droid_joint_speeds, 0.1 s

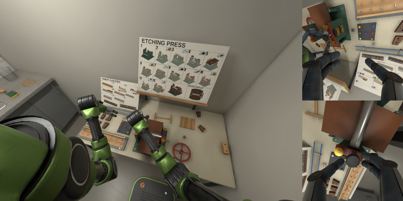R joints -53 21 87 -19 -73 -152, 452 215 1084, 0 -1 -100, -91 -42 0, 41, tips 0 -29 146, 12 29 147, -12 29 147. L joints 35 4 126 0 -100 -128, 457 402 1174, 32 -40 -86, 24 91 -34, 60, tips 0 39 145, 12 -38 146, -12 -37 146. Torso joints 832. Base. Camera 108 23 1833, 62 17 -77, 26 -97 0

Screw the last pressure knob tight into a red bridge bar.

[0.01, -0.03, 0.04, 0.01, 0.04, -0.02, 0.68, 0.000, 0.000, 0.000, 0.000, 0.000, 0.000, 0.000, 0.000, 0.000, 0.00, 0.00, 0.00, 0.00, 0.00, 0.00, 0.53, 0.000, 0.000, 0.000, 0.000, 0.000, 0.000, 0.000, 0.000, 0.000, 0.000, 0.000, 0.000, 0.00]
